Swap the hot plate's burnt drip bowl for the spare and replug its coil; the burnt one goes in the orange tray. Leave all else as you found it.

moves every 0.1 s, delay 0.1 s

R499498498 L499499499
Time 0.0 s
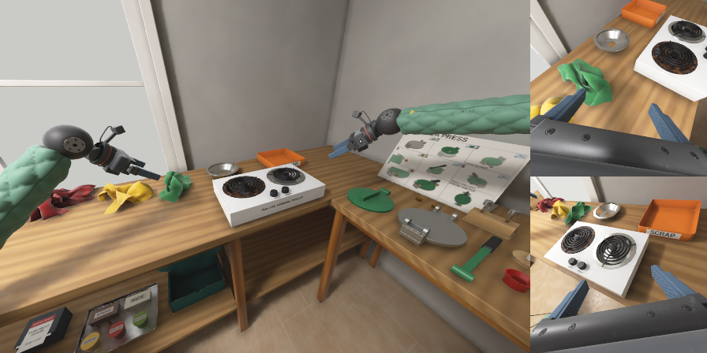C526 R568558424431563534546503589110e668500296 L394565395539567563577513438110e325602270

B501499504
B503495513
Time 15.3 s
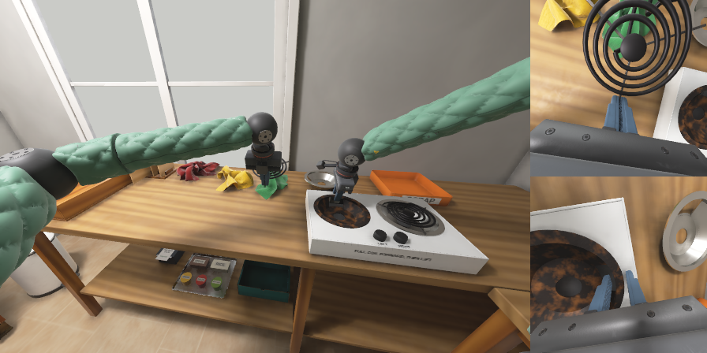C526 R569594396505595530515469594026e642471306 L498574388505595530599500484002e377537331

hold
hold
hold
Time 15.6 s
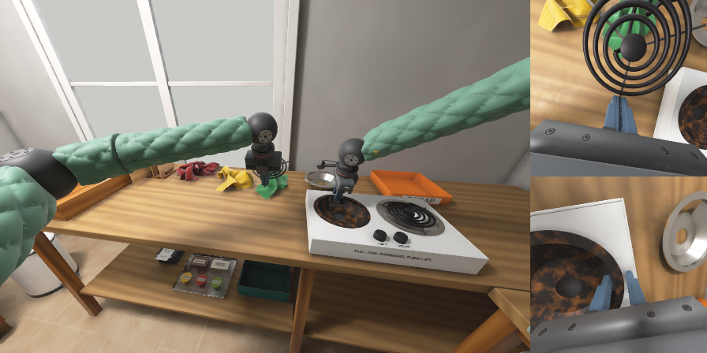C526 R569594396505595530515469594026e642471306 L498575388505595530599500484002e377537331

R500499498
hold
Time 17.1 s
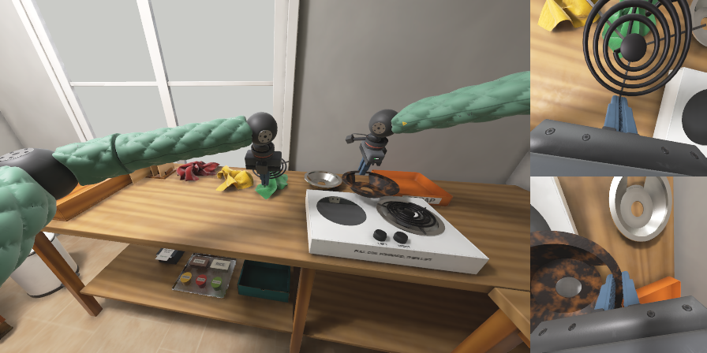C526 R600576414504595530514470594014e656480293 L498574388505595530599500484002e377537331

R549497527
R550498527e505518514
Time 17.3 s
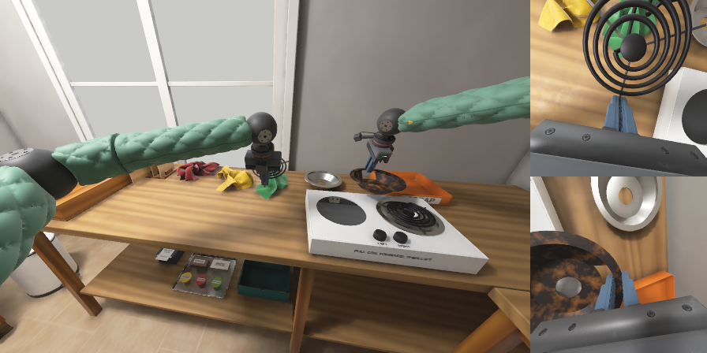C526 R610576421504595530514469594014e659484293 L498574388505595530599500484002e377537331

R550498527e503517516
R548497527e503518518
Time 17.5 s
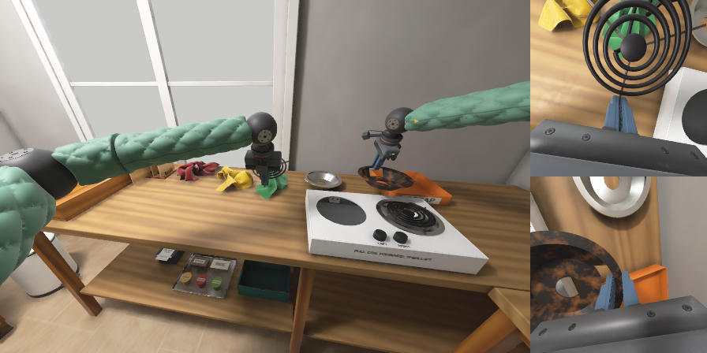C526 R621576427504595530514470594014e661488294 L498574388505595530599500484002e377537331

R549497527e502520520
R549497527e500519521
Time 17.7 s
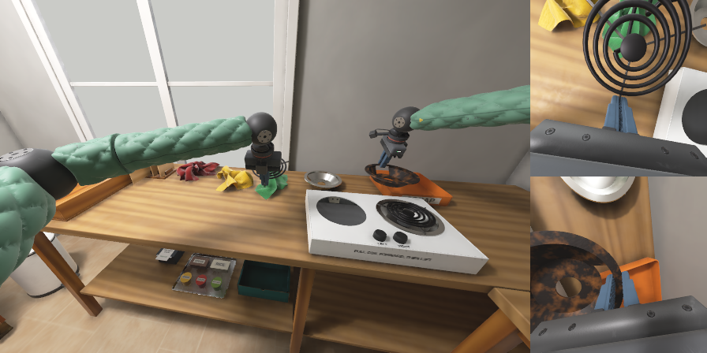C526 R631576433504595530514470594014e662492296 L498575388505595530599500484002e377538331

R549498527500501499500e499521524
R549497527e496518526
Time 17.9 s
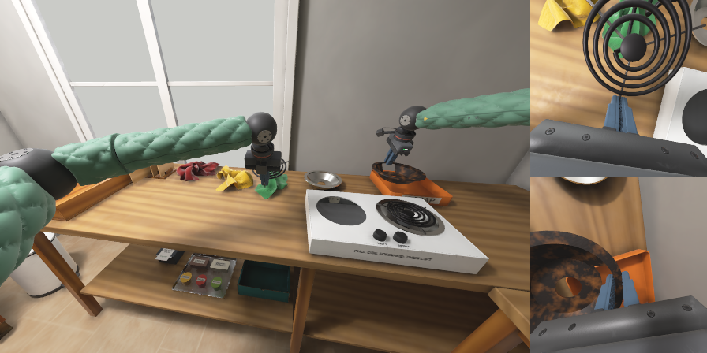C526 R642576439504595530515470594014e663495298 L498574388505595530599500484002e376537331

R548498526
R547501526
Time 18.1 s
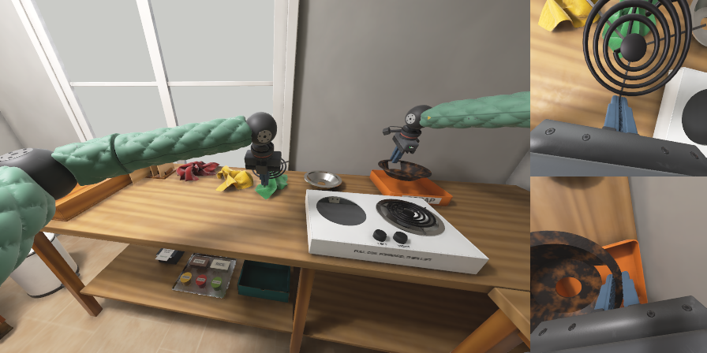C526 R652576445505595530515470594014e663499302 L498574388505595530599500484002e376537331

R545505525
R536513520
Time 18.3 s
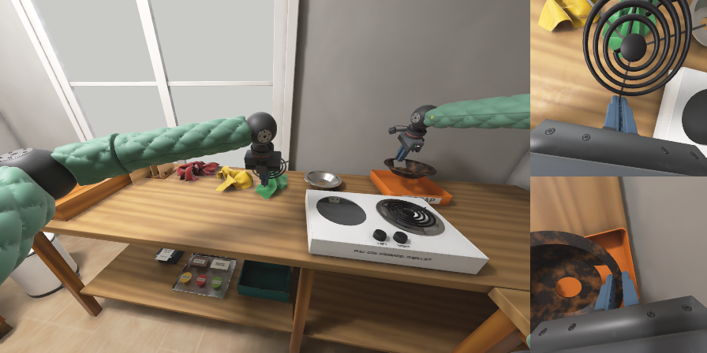C526 R662577450505595530515470594014e663502306 L498574388505595530599500484002e376537331

R523519512
R511518505
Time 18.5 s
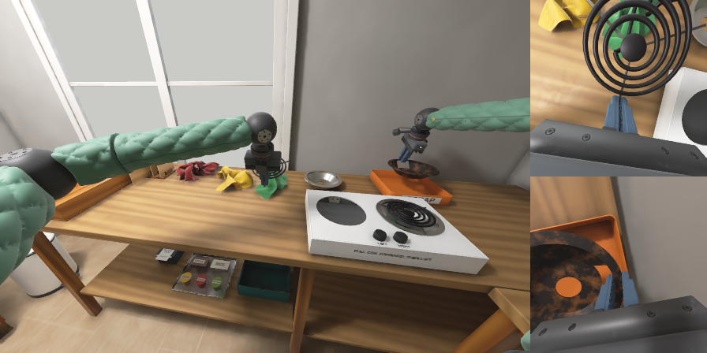C526 R669581454505595530515470594014e661505311 L498574388505595530599500484002e376537330

R503513500
R500504499
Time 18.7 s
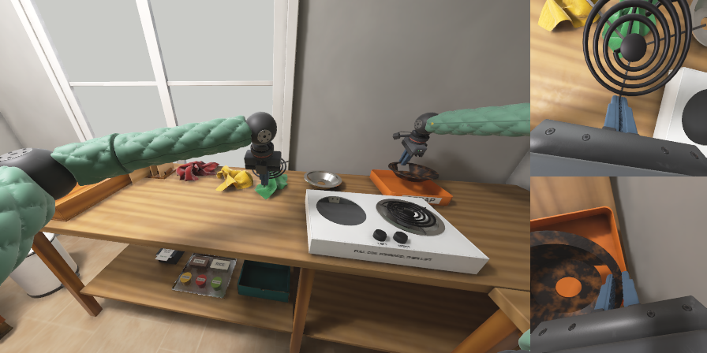C526 R671585455505595530515469594014e661508313 L498574387505595530599500484002e376537330

R499499498
hold
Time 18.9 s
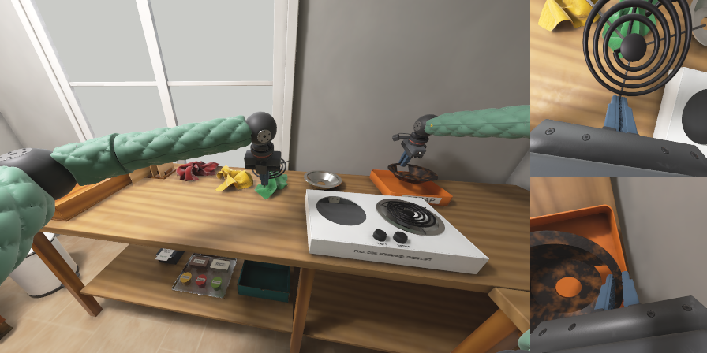C526 R672586456505595530515469594014e661508313 L498574387505595530599500484002e376537330

hold
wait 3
R499496497
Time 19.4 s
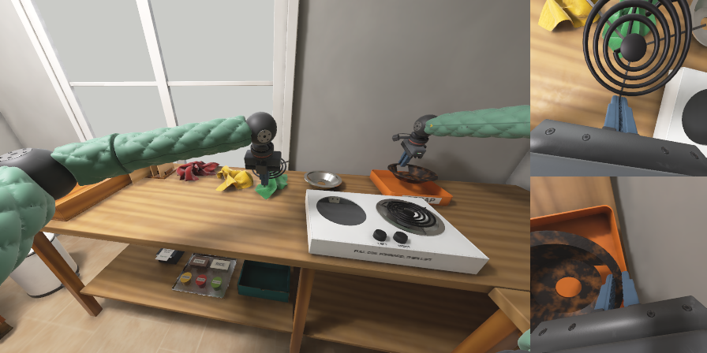C526 R671586456505595530515469594014e661508313 L498574387505595530599500484002e376537330

hold
hold
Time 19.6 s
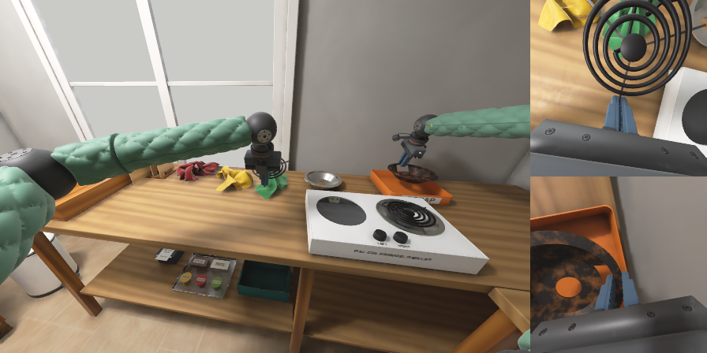C526 R671586456505595530515469594014e661508313 L498574387505595530599500484002e376537330

hold
R500506495500501500500
R500515493
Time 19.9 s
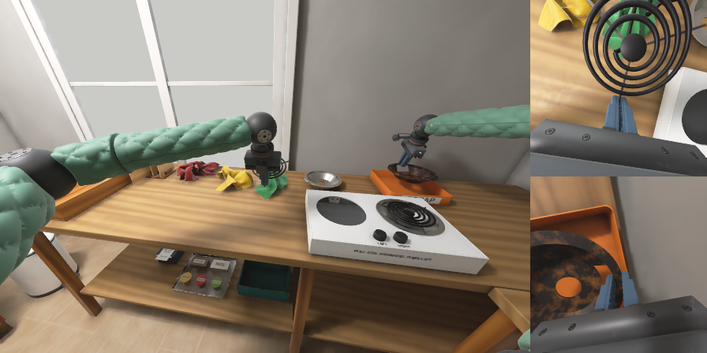C526 R671586456505595530515469594014e661508313 L498574387505595530599500484002e376537330

R500523494
R500524496
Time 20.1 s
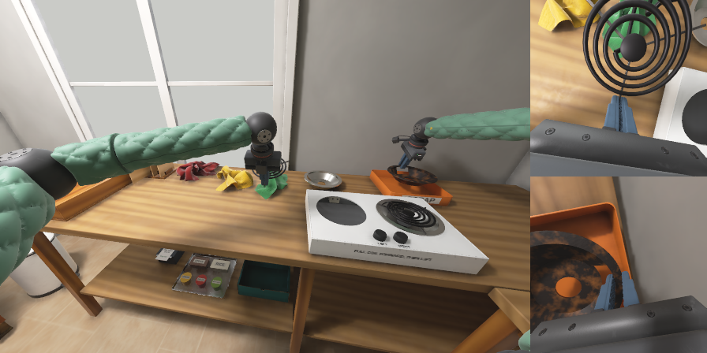C526 R672590455505595530516469594014e662510313 L498574388505595530599500484002e376537330

R500521497
R499515497
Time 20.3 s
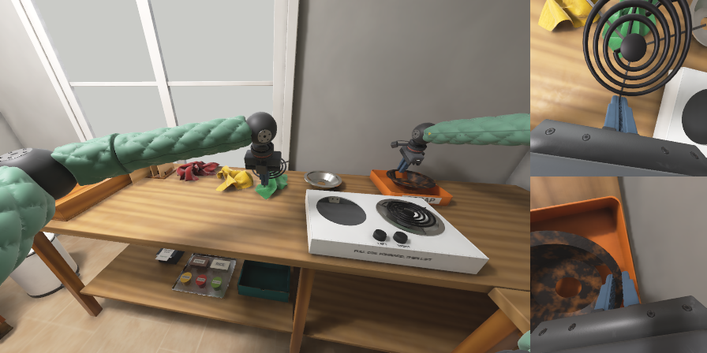C526 R672596454505595530516469594014e662511313 L498574388505595530599500484002e376537331

R499509497
R499506497500500500515
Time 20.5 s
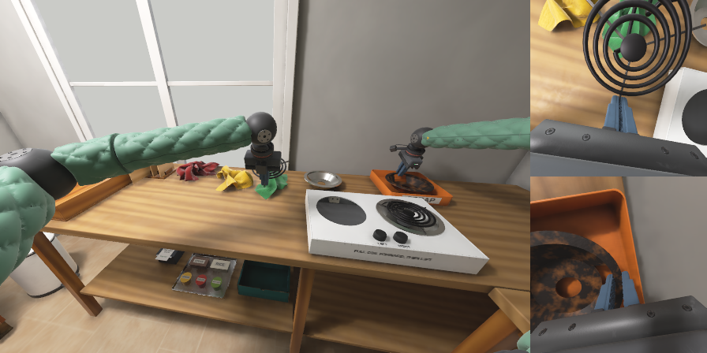C526 R672600454505595530516469594014e663513314 L498574387505595530599500484002e376537330

R499502498
hold
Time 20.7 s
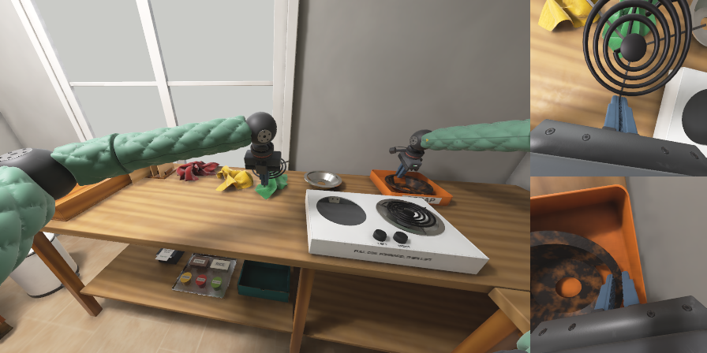C526 R672602454505595530516469594014e663513314 L498574387505595530599500484002e376537330

R500497498
hold
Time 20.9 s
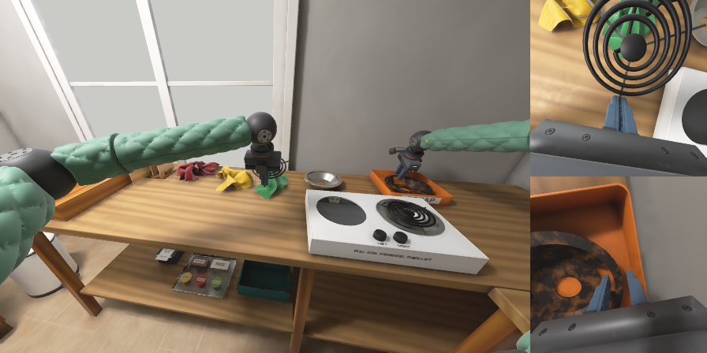C526 R672602454505595530516469594029e663514314 L498574387505595530599500484002e376537330

hold
R499497498
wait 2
R499485498
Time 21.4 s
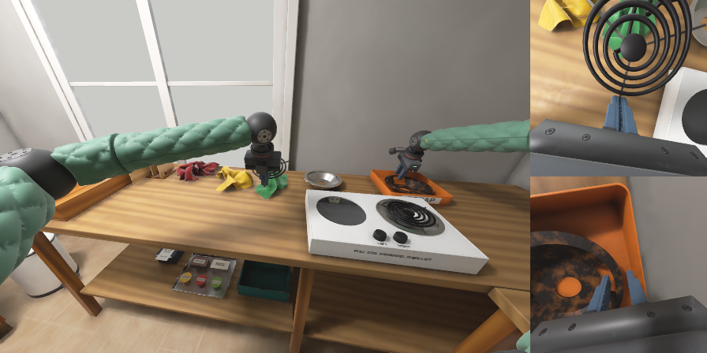C526 R672602454505595530516469594029e663514314 L498574388505595530599500484002e376537330

R498471498500500500497
R492457498
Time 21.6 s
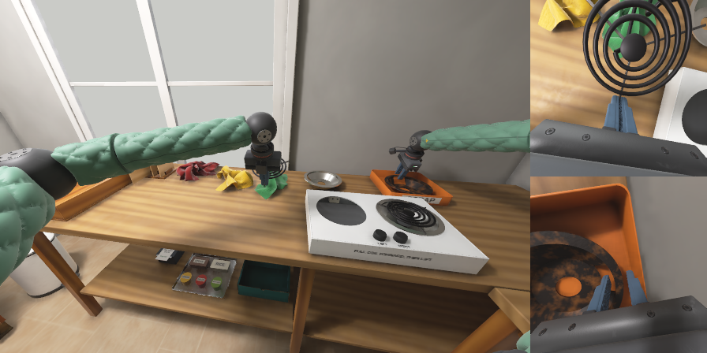C526 R672601454505595530516469594029e663513314 L498574387505595530599500484002e376537330

R485452498500499500500
R474460498500492500500
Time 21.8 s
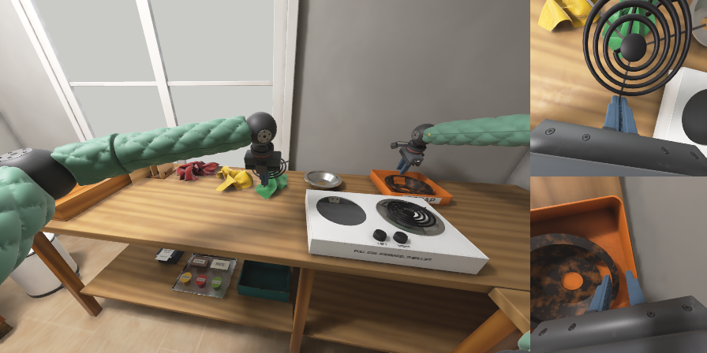C526 R671593454505595530516469594026e662510312 L498574387505595530599500484002e376537330

R465476499500484500500
R458490499500481500500
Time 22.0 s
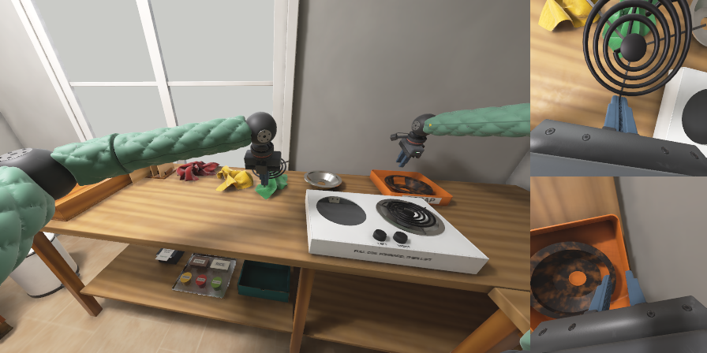C526 R666584454504595531511469594026e662506311 L498574388505595530599500484002e376537331

R452496499500481500500
R447497498500480500500
